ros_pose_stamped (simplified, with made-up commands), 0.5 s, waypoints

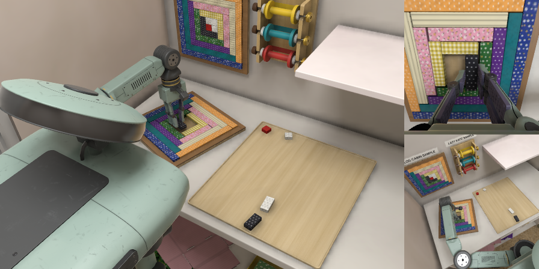R 698 259 56, -2 -7 -100, -95 31 0, 24. Base. Camera -198 -526 939, 62 47 -63, 56 -82 -6
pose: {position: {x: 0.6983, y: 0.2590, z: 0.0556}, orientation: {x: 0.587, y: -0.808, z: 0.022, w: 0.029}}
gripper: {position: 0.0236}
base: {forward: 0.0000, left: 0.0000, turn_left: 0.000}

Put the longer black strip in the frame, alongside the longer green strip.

pose: {position: {x: 0.6955, y: 0.2604, z: 0.0417}, orientation: {x: 0.588, y: -0.809, z: 0.002, w: 0.004}}
gripper: {position: 0.0138}
